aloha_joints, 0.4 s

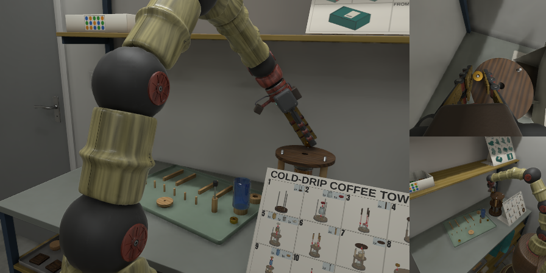R joints 19 18 16 83 -42 52 86, 644 -369 1116, 9 -59 -81, -99 -14 -1, 27. Torso joints 188. Base. Camera -361 -225 1397, 94 17 -28, 19 -98 2
[0.340, 0.316, 0.279, 1.445, -0.725, 0.902, 1.497, 0.20, 0.188, 0.000, 0.000, 0.000]

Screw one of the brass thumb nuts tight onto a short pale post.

[0.386, 0.230, 0.297, 1.551, -0.692, 0.692, 1.239, 0.29, 0.188, 0.000, 0.000, 0.000]
